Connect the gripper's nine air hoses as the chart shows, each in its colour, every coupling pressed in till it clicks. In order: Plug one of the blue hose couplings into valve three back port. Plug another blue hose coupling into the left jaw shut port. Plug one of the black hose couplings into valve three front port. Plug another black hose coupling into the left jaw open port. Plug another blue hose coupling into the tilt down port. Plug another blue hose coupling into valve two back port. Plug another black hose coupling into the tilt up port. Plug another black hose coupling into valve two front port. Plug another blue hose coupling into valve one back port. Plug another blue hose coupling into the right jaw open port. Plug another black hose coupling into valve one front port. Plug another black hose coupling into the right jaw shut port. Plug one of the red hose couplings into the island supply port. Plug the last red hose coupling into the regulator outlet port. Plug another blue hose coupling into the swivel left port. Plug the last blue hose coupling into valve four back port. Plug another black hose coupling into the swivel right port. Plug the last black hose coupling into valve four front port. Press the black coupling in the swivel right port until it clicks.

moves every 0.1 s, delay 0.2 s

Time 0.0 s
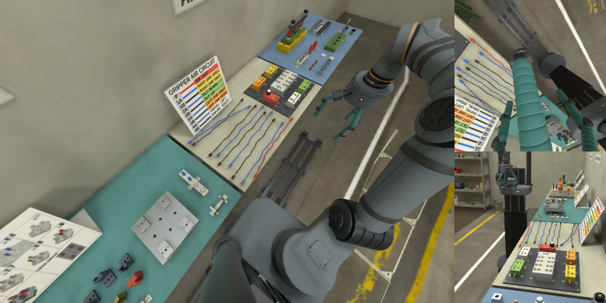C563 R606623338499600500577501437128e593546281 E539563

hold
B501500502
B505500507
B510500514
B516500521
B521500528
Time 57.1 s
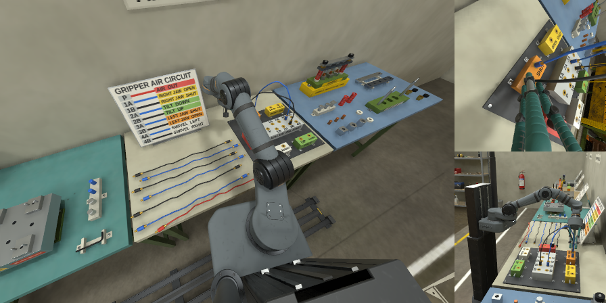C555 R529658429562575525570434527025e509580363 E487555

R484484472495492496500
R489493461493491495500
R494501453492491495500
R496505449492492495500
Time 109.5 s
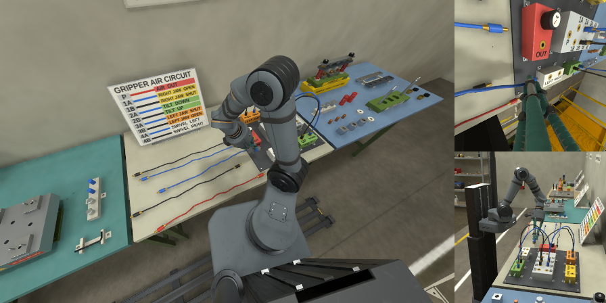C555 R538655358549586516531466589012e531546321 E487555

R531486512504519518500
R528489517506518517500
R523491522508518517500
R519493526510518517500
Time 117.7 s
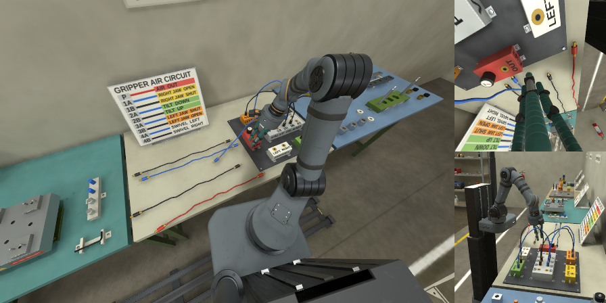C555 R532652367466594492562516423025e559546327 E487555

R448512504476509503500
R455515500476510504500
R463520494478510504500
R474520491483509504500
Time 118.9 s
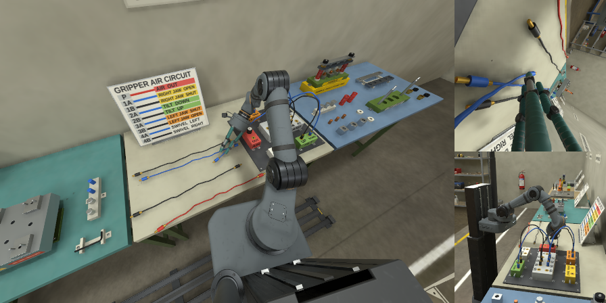C555 R496666364448567446539463416025e541574364 E487555

R499500499
B501498500
R497500499 B501497500
R497500499 B501496500
R496500498 B501495500
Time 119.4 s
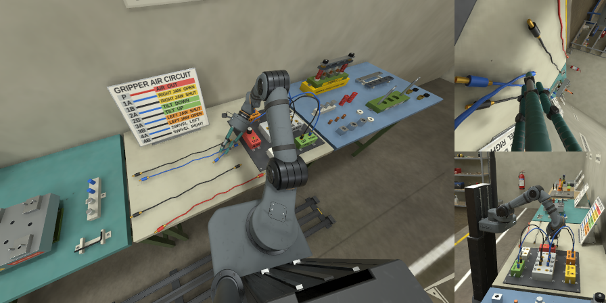C555 R496666364449567447539463416025e541574364 E487555

R494500498 B501494500
R494500497 B501494500
R494500497 B502493501
R493500496 B502492501
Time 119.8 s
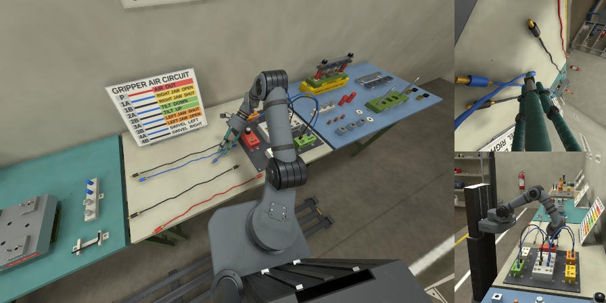C555 R494666363448567446539463416025e539574363 E487555

R491500497 B502490500
R491500496 B502490500
R491500496 B502489501
R490500495 B503489501
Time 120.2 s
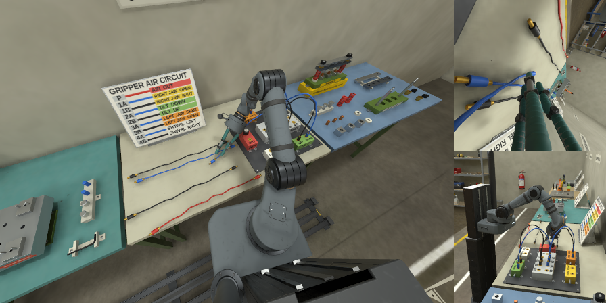C555 R490666362449567447539463416025e537573363 E487555

R489500495 B503488500
R488500496500501500500 B502487500
R488500494 B503486501
R488500494 B503486501
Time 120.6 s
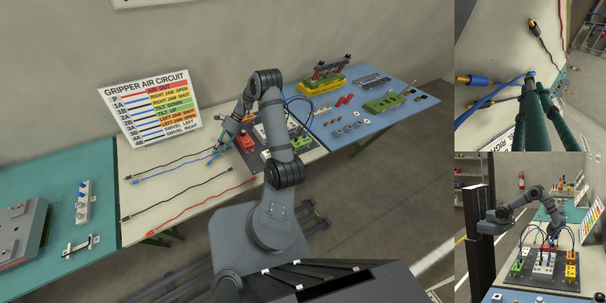C555 R486666359449567446539463416025e534572362 E487555

R486500495 B503485500
R486499494 B503485500
R486500493 B503485501
R486500494 B504484501
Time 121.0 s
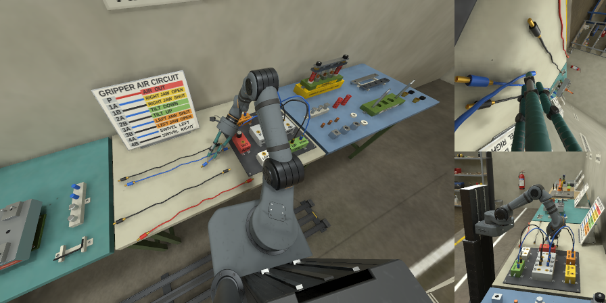C555 R480666357448567447539463416025e530571361 E487555

R485500494 B504484501
R486500494 B503484501
R486500493e493500495 B503483501
R485500492 B503483500
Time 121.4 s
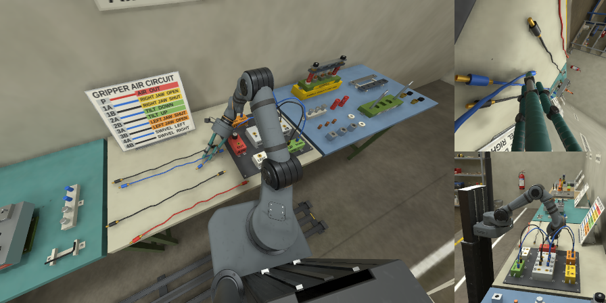C555 R474666354448567447539463416025e525570359 E487555

R485500494 B504483500
R484500494 B504483501
R484500494 B503483501
R485499493500501500500 B503483501
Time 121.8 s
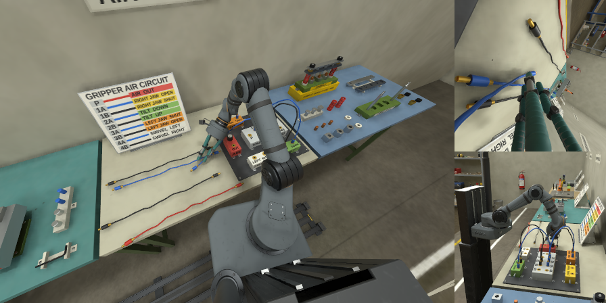C555 R467666352448567447539463416025e521570358 E487555

R485500493 B504483501
R485501494 B504483501
R485500495 B503484500
R486499493 B503484500
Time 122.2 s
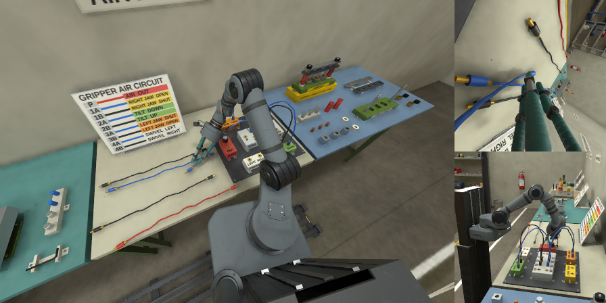C555 R461666349448567447538463415025e517570357 E487555

R486500493 B503484501
R486500495 B503485501
R487500495 B503486501
R486500494 B503486500
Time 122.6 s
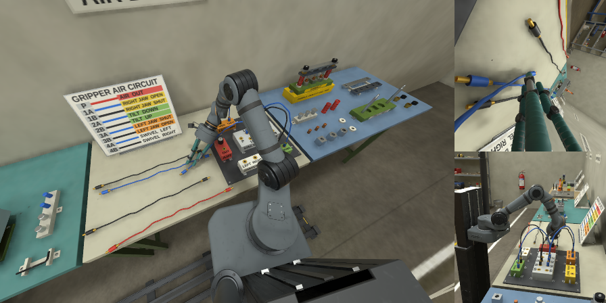C555 R454666346448567447538463415025e512570355 E487555

R487500494 B503486500
R489500496 B503486501
R489500496 B502487501
R489500496 B502488500
